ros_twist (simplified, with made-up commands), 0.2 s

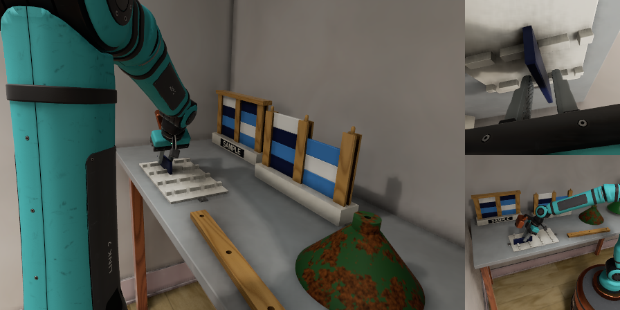R 580 430 45, 23 53 -82, -92 39 -1, 27. Base. Camera -67 -318 371, 77 57 -30, 60 -80 5

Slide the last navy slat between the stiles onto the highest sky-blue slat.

twist: {linear: {x: 0.001, y: 0.002, z: 0.000}, angular: {x: 0.00, y: 0.00, z: 0.00}}
gripper: {position: 0.027}
cmd_vel: {linear: {x: 0.000, y: 0.000}, angular: {z: 0.00}}
